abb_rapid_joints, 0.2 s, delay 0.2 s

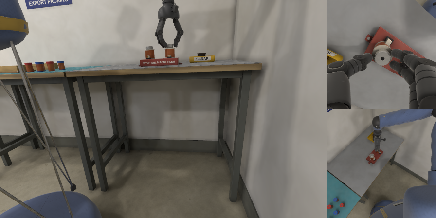R joints 115 33 -123 106 -66 14 11, 756 -190 911, 1 0 -100, -85 52 -1, 40, tips 0 -32 177, 15 31 178, -15 30 178. Torso joints 630. Base. Camera 12 -720 845, 74 60 -31, 61 -79 -5
MoveAbsJ [115.3,33.3,-123.1,106.5,-66.5,14.3,11.5], vmax, fine, tool0;
g_MoveTo 40.3;
Set_thumb [0.0,-32.2,176.8];
Set_index [15.2,30.8,178.3];
Set_middle [-15.2,30.5,178.1];
Set_torso [630.1];
Set_base [0.0,0.0,0.0];

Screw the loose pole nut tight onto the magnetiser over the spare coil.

MoveAbsJ [118.2,31.6,-127.9,106.8,-62.1,16.2,-32.3], vmax, fine, tool0;
g_MoveTo 40.5;
Set_thumb [0.0,-31.6,176.7];
Set_index [15.2,30.5,178.2];
Set_middle [-15.2,30.1,178.1];
Set_base [0.0,-0.1,0.0];
